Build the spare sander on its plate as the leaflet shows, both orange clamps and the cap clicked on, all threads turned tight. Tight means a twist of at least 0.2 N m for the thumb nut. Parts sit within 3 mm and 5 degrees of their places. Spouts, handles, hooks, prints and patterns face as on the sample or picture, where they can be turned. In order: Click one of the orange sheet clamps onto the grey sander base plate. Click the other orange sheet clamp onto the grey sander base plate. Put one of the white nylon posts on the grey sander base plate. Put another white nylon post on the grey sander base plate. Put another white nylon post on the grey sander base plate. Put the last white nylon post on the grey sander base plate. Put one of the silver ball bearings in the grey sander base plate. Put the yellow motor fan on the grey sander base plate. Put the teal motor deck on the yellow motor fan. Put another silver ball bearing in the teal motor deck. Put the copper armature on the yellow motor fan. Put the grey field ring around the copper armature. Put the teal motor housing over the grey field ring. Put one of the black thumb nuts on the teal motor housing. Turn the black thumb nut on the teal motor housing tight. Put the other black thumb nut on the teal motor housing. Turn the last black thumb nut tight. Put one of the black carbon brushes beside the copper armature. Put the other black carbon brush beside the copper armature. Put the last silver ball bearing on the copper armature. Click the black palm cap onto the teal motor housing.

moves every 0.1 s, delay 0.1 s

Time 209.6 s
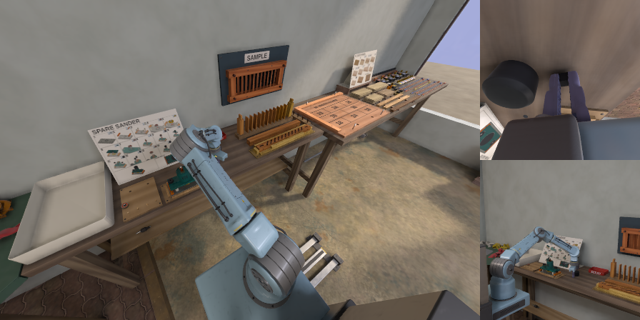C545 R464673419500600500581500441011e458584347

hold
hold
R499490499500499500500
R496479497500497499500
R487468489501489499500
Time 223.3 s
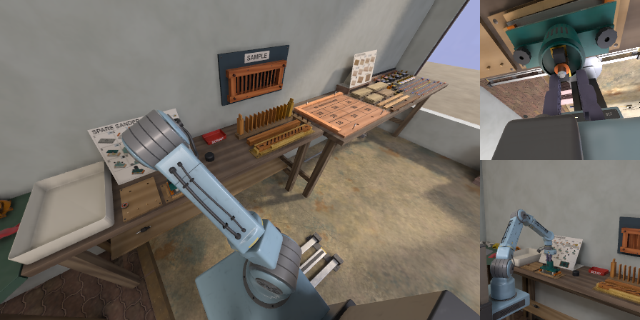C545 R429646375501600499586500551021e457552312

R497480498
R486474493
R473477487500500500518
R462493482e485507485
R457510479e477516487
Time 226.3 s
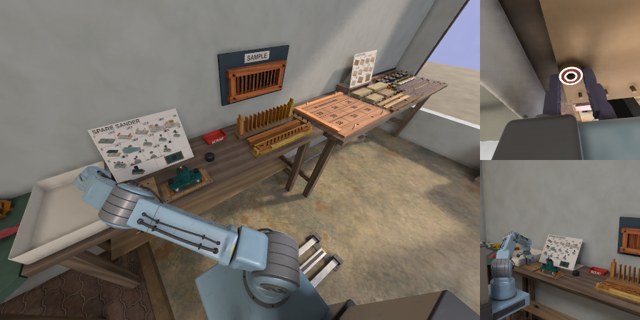C545 R361671344500600500584500554029e426595301

hold
hold
hold
R502491501
R505482503e503488496
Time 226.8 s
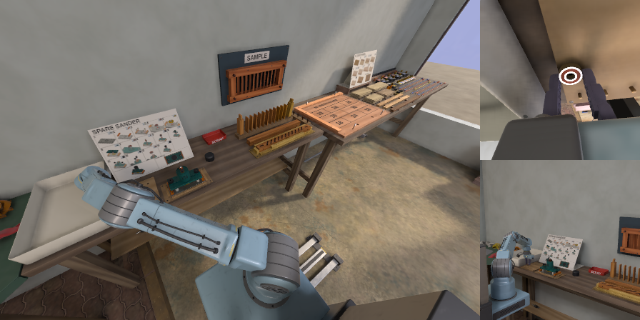C545 R361670344500600500584500554028e426595301

R517475509
R528475515
R537475520
R541477522
R541479523
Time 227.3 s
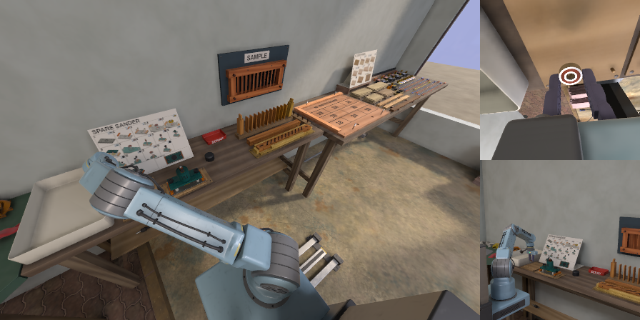C545 R375657351499600500584500554028e432580300

R542479524
R542479523
R541479522e519475506
R541478523
R540479523
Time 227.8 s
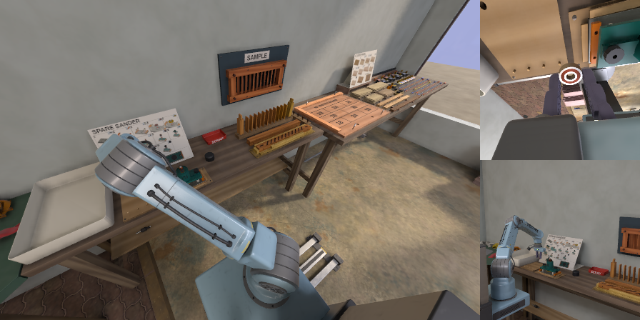C545 R397646363500600500584500554028e443563304

R542479524
R541480523
R540482522
R538486521
R527498514
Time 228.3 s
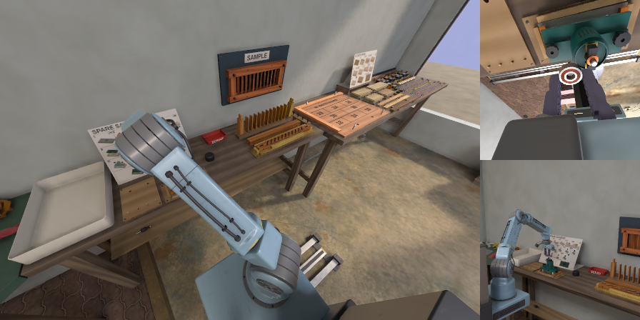C545 R420635375500600500585500553028e455552310

R514509508
R504510503
hold
hold
hold
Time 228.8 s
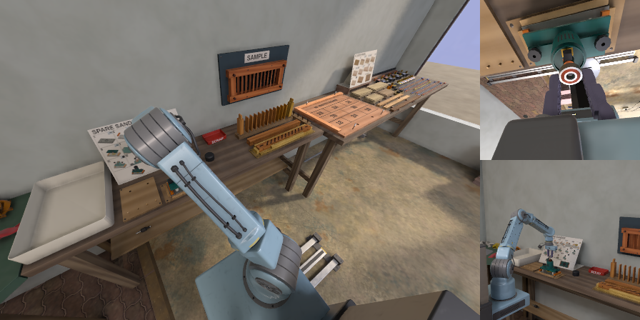C545 R425637378500600500584500553028e458551313

R500504499501500500500
R501508499
R500508499
R500507500
R500507500e495504500
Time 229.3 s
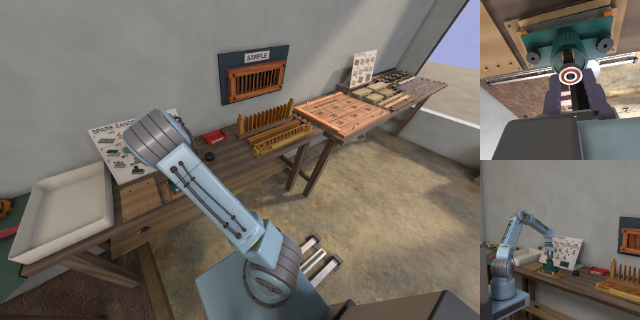C545 R426640378500600501585500553028e457551313

R500510500
R500512500
R500513500
R500512500
hold
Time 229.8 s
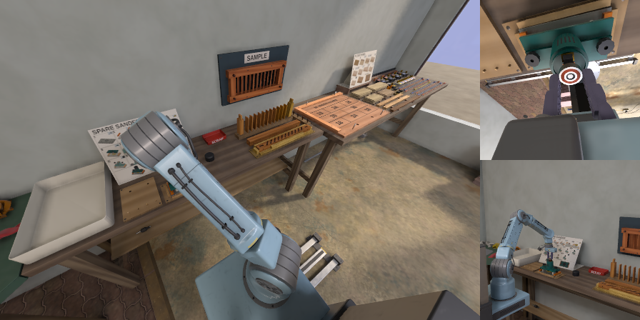C545 R425642378500600502584499554028e456552313

R500506500
R500503500
hold
R500502500
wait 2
R499501499499500500511
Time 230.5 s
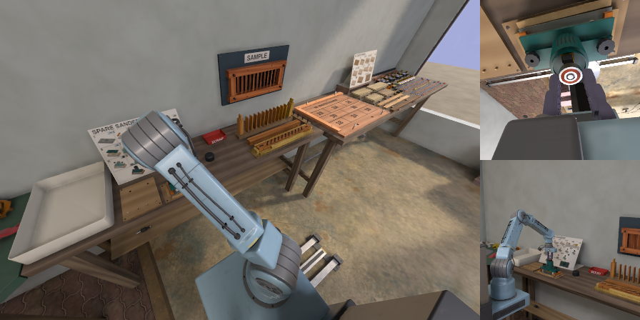C545 R426642378500600501584499554028e456552313

R499500499
R499500500500500500500
hold
hold
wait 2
R500491500
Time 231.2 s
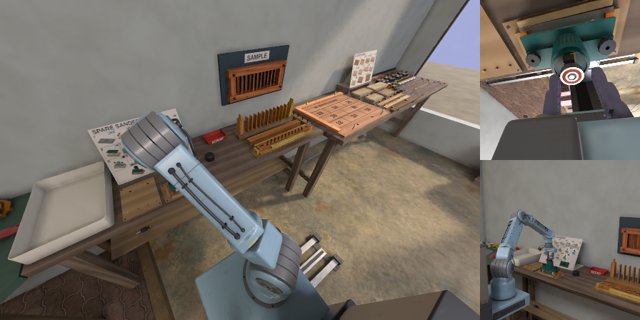C545 R425642378500600501584499554040e456553313

R502482504
R508484518
R514494534500500500528
R517508542
R519520542
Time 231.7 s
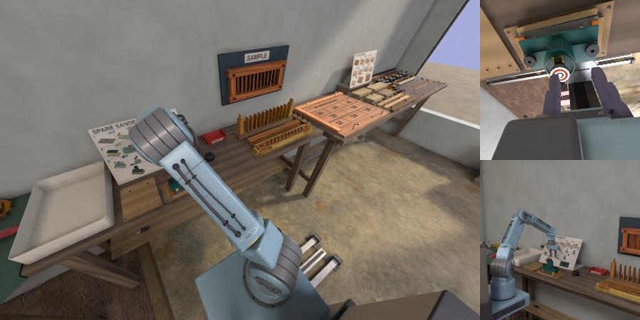C545 R428637385500600501584499553040e459553317

R519526542
R518526541
R519525542
R519526542e505532535
R518526541e507534534
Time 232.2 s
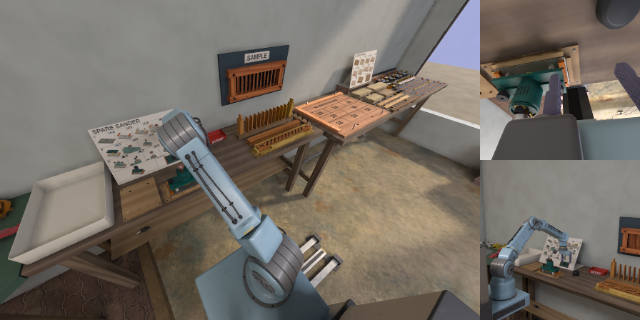C545 R439649408500600500584499554068e461566336

R516525538e509534532
R512522526500501501500e508525523
R507519514e504518514
R503511505500500500500
hold
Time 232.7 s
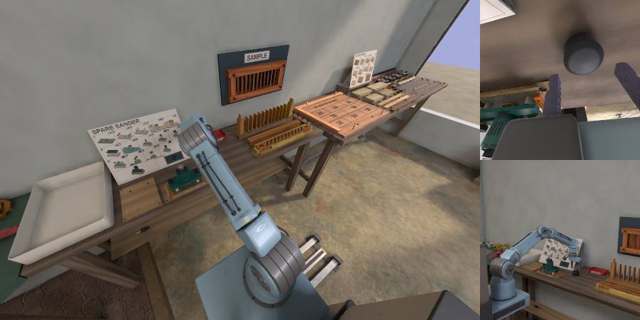C545 R446661424500600500585500553068e465581350

R500500500
hold
R500501500
R501505500
R501510501
R501515501
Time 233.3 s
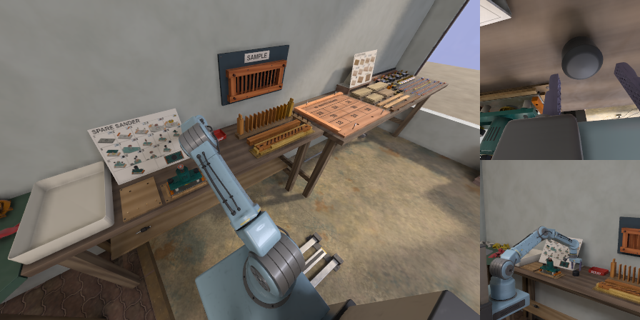C545 R446663425500600500584500554068e464582351

R501517500
R501516500
R500513500500500500460
R500508501500500500460
R501502501500500500460
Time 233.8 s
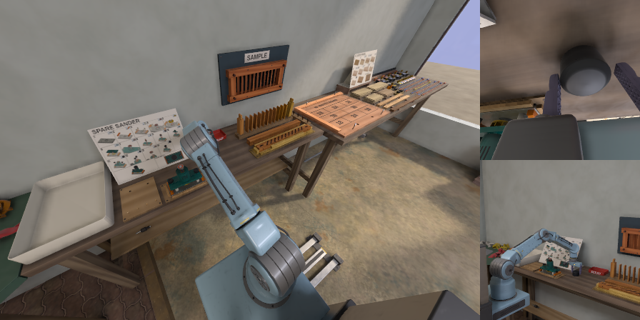C545 R447671425500600500584500554065e464586352

R501500500500500500460
R500500500500500500490
R500500500500500500490
R500500500500500500490
hold
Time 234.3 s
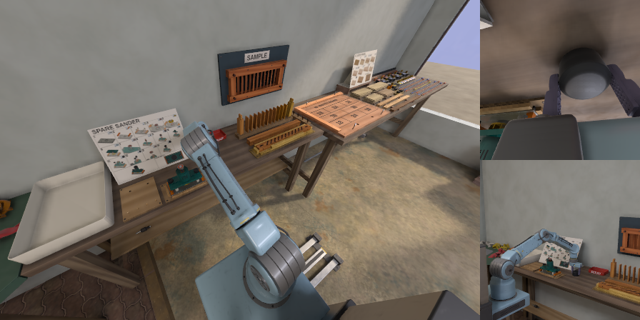C545 R447672425500600500584500554056e464587353

hold
R500491499
R499480498
R495467490
R490460481
R486460472
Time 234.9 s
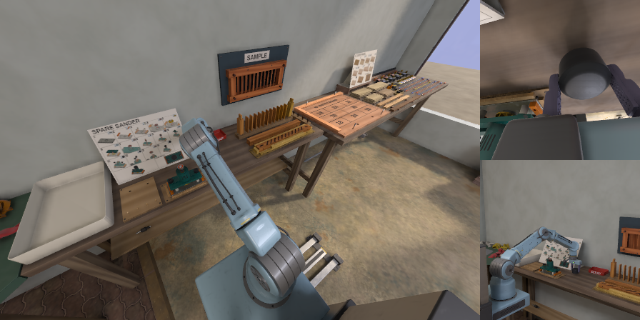C545 R446664423500600500585500553056e464581350

R483465466
R481470462
R480472460e490471464
R480473459e491474464
R479473458
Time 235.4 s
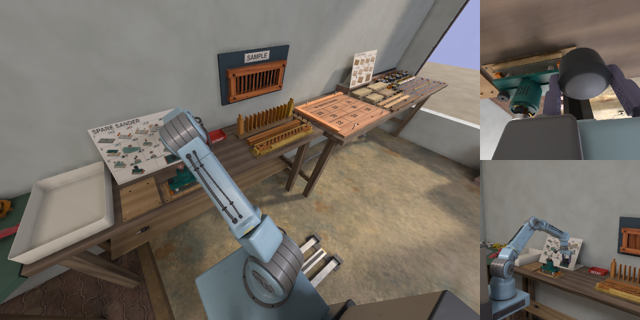C545 R437645405500600500585500553056e460563333

R479474459
R480476460
R481484461
R482493464
R488506476
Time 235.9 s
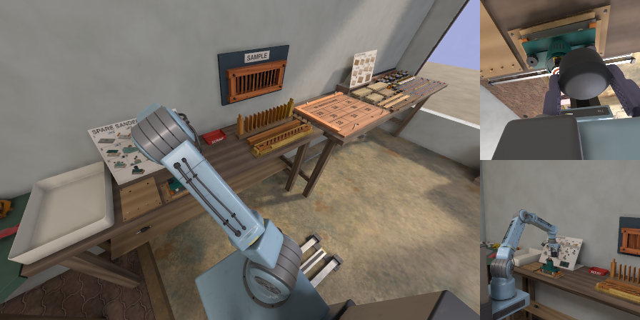C545 R426633383500600500585500553056e459551315

R495514490
R499512498
R499505499
hold
hold
